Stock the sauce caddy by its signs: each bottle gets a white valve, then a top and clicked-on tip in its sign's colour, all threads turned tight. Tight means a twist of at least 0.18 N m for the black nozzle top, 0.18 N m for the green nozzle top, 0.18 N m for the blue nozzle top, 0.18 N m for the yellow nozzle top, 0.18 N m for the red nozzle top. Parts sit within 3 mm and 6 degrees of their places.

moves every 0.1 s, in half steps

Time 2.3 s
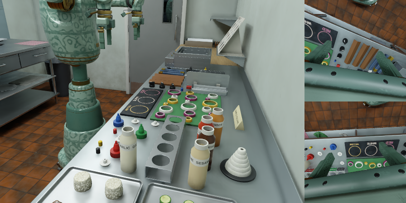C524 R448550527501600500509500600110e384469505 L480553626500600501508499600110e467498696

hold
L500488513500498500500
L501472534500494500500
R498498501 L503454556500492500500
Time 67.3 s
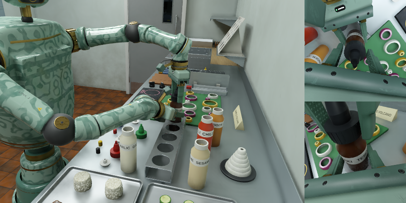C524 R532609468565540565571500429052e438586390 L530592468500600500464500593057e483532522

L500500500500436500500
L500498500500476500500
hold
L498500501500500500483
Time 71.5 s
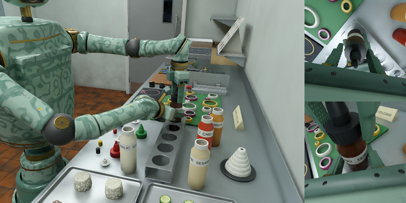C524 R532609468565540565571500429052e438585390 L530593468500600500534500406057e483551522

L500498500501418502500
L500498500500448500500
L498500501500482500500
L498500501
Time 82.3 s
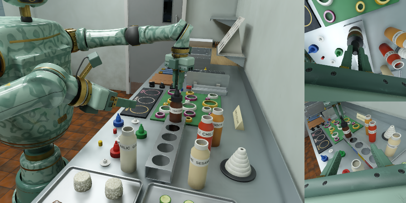C524 R485564395565540565571500429072e385560331 L530580468500600500570500429014e483536521

L500512500
L500502500
L500492500
L500486500
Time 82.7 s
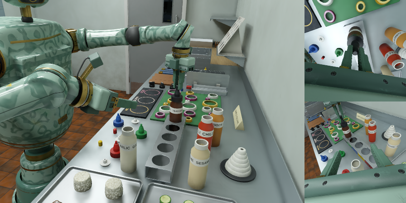C524 R485564395565541565571500429072e385560331 L530580468499600500570501429014e483536521

L498484501
hold
hold
hold
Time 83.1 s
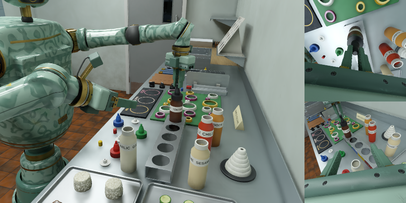C524 R485564395565541565571500429072e385560331 L530578468499600500571501429014e483535521

L499502498
L498504497
L498506497
L499506498
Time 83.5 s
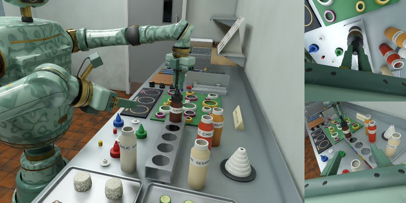C524 R485564395565541565571500429072e385560331 L530579467499600500571501429014e483536521

hold
L498500501500500500518
hold
hold
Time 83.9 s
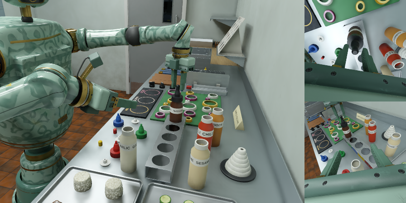C524 R485564395565541565571500429072e385560331 L530580467500600500570501429032e483536521

hold
L498496501
L498474501
L500452500
L500442500
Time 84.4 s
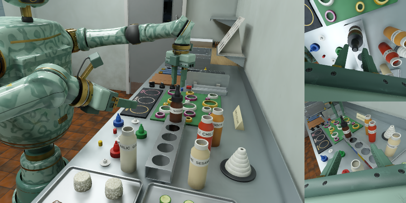C524 R485564395565541565571500429072e385560331 L530575467500600500570500429032e483533520

L497448500
L498468501
hold
hold
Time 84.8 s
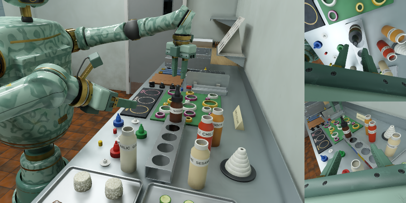C524 R485564395565541565571500429072e385560331 L530568467500600500570500429032e482529518

hold
B501500500
B505499500
B511498500
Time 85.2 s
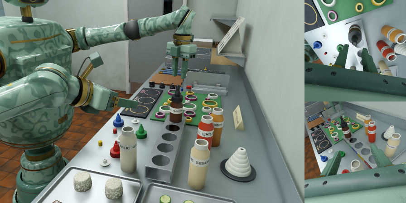C524 R486564394565541565571500429072e386560331 L531567467500600500570500429032e483529518

B516497500
B519496499
B521495499
B520495499
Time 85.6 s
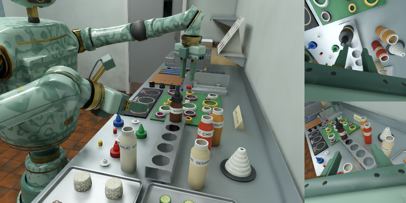C524 R494564390565541564571500429072e393560327 L539568463500600500570501429032e490529514

B518496500
B514497500
B509498500
hold
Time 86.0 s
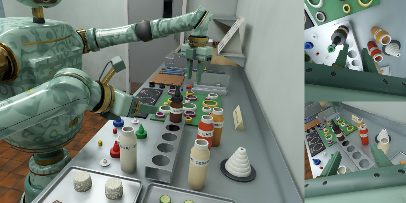C524 R499564388565541565571500429072e398560324 L544568460499600500570501429032e495529511

hold
hold
hold
hold
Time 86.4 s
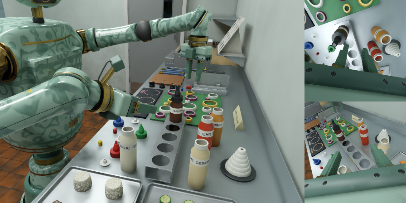C524 R498564388565541564571500429072e398560324 L543568460500600500570500429032e495529511

L511508491504512495500
L521516484508524491500
L526520478509530488500
L529520475507532487530
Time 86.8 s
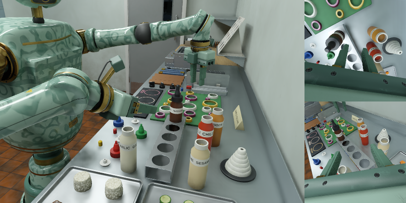C524 R498564388565541564571500429072e398560324 L548571457506600505557500418032e495531505

L529520478507532487500
L529520478506532485500
L529520475505532484500
L531522474505530484500
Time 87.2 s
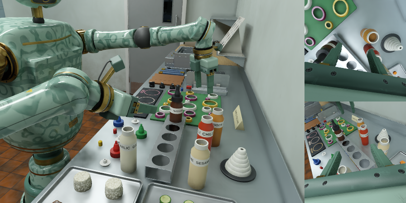C524 R498564388565541564571500429072e398560324 L554576452517598507537500407062e494535499

L531520474505530484500
L530518477505532484500
L531520474502532483500
L531520474499532483500
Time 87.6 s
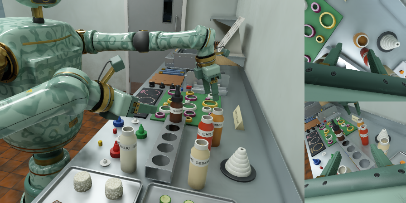C524 R498564388565541564571500429072e398560324 L561580447529595505515500401062e493538494

L528518474501530484500
L526516478501526484500
L515508486500516490500
hold
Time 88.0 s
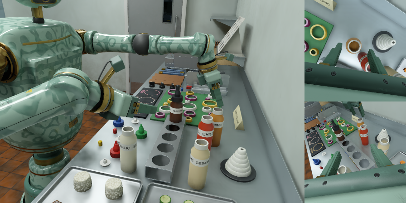C524 R498564388565541564571500429072e398560324 L565583443537593500500501400062e493541493

hold
hold
L503512500
L506526501
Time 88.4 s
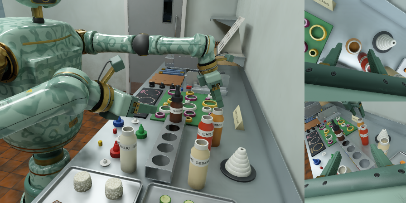C524 R498564388565541564571500429072e398560324 L566585443538593500500500400062e493541493

L506534501
L506532501
L507530502
L504526502
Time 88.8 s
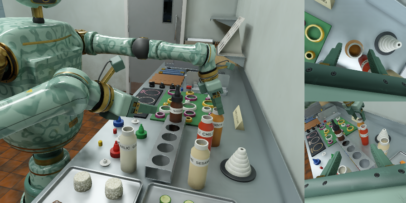C524 R498564388565541564571500429072e398560324 L567592443537593500500500400062e493545491

L503516500
hold
hold
L498498501500500500470
